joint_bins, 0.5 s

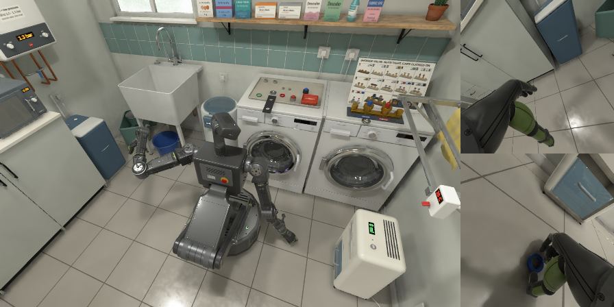R joints -19 17 0 38 -39 -31 136, 54 -487 2, 2 2 -100, -9 -100 -2, 30, tips 16 16 107, 16 78 107, 6 43 74, -10 40 66, -21 39 59. L joints 100 133 -82 110 52 -98 72, 76 698 618, 0 -1 -100, 24 -97 1, 96, tips 15 12 123, 21 -106 124, 4 -106 125, -13 -107 122, -28 -104 102. Torso joints 6. Base. Camera -820 -408 1700, 67 28 -68, 34 -94 -5

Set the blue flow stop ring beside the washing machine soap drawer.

138 127 125 107 111 136 144 79 128 128 128 128 128 128 128 128 128 128 128 128 128 128 128 128 128 128 128 128 128 128 255 128 128 128 128 128 128 128 128 128 128 128 128 128 128 128 128 128 128 128
